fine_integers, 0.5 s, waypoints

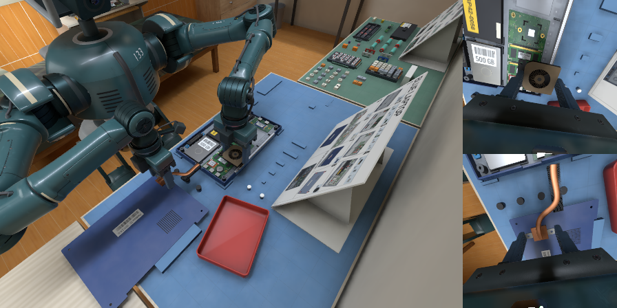R 349 -106 75, 0 0 -100, 100 1 0, 58. L 445 86 70, -1 0 -100, 100 0 -1, 63. Base. Camera 741 -256 594, -44 48 -76, 76 64 -3
34892,-10626,7497,-22062,-22353,-91,5752,44504,8615,7040,-22148,-22223,108,6291,0,0,0

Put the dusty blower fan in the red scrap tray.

34920,-10639,7532,-22058,-22344,-118,4779,48308,-5319,6939,-22195,-22257,108,5314,180,-1,0
